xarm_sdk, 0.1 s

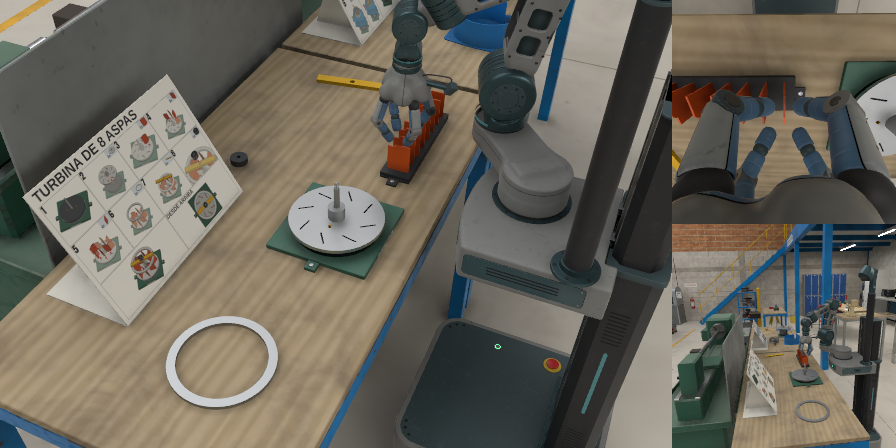R 363 -61 123, 1 0 -100, 71 70 0, 38, tips 0 -28 157, 28 0 158, 0 29 158, -28 0 158. Base. Camera -61 1186 1070, 31 -66 -68, -91 -42 -1
arm.set_servo_cartesian([363.3, -61.3, 123.3, 179.7, 0.2, 134.7])
arm.set_gripper_position(200)
arm.move_thumb(0.0, -28.2, 157.4)
arm.move_index(28.1, 0.0, 157.9)
arm.move_middle(0.0, 28.6, 157.8)
arm.move_ring(-27.9, 0.0, 158.0)
base.move(0.0, 0.0, 0.0)

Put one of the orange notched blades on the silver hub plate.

arm.set_servo_cartesian([363.4, -61.2, 123.3, 179.7, 0.2, 134.7])
arm.set_gripper_position(137)
arm.move_thumb(0.0, -25.2, 156.4)
arm.move_index(22.1, 0.0, 155.9)
arm.move_middle(0.0, 22.6, 155.8)
arm.move_ring(-21.9, 0.0, 156.0)
base.move(0.1, 0.0, 0.0)
